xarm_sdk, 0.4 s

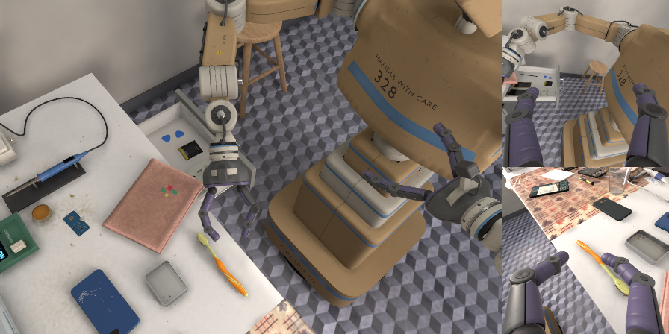R 583 -39 359, 47 72 -51, 78 -61 -15, 44, tips 0 -31 146, 0 30 147. L 318 100 569, -26 -92 -31, -94 16 30, 126, tips 0 75 146, 0 -74 147. Camera 777 186 1097, -38 -37 -85, -76 65 6
right.set_servo_cartesian([583.0, -39.0, 359.1, -164.1, -57.8, 38.5])
right.set_gripper_position(300)
right.move_thumb(0.0, -31.0, 145.8)
right.move_index(0.0, 30.1, 146.5)
left.set_servo_cartesian([318.2, 100.0, 569.3, 136.0, -64.6, -58.8])
left.set_gripper_position(850)
left.move_thumb(0.0, 74.6, 146.0)
left.move_index(0.0, -74.1, 146.5)

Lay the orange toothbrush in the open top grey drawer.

right.set_servo_cartesian([597.9, -30.6, 341.5, -179.6, -53.2, 52.4])
right.set_gripper_position(302)
right.move_thumb(0.0, -31.3, 146.0)
right.move_index(0.0, 30.6, 146.7)
left.set_servo_cartesian([318.3, 100.8, 569.2, 136.1, -64.6, -58.9])
